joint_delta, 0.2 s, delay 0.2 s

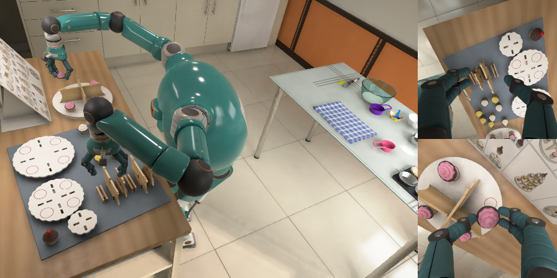R joints 108 70 -70 81 -81 96 -113, 576 -288 130, 1 1 -100, 86 -50 0, 37, tips 0 -27 145, 12 27 147, -12 27 146. L joints 120 113 -70 123 -62 104 40, 340 377 221, 0 1 -100, 100 0 0, 59, tips 0 39 146, 12 -38 146, -12 -38 146. Torso joints 413. Base. Camera 244 1020 981, -22 -69 -69, -97 18 13

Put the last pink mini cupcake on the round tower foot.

R437500489510470435489485t500502499i500497499m500498500 L500500500500500500500501t500501500i500500500m500500500
